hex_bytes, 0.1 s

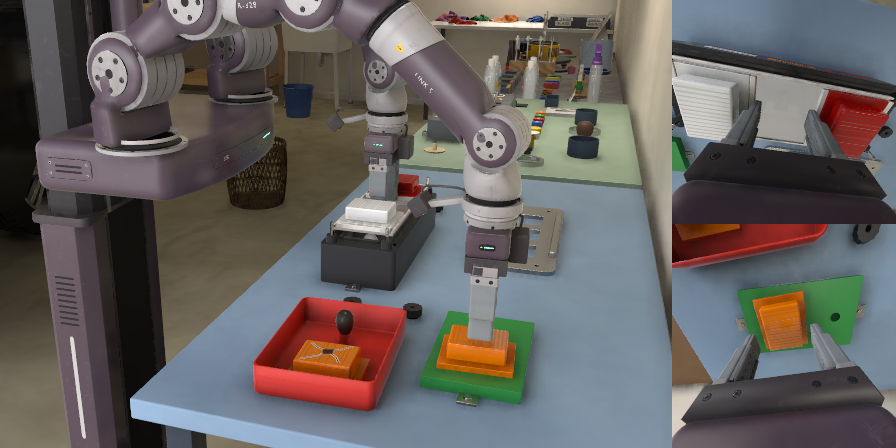R 183 414 840, 0 100 1, 25 -1 97, 72. L 85 395 1251, -1 100 0, 32 0 95, 62. Base. Camera 491, 0 33 94, 100 0 0

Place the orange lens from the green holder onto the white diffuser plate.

80C7FC84D8008008003BF80080181A8008008004BC800800800
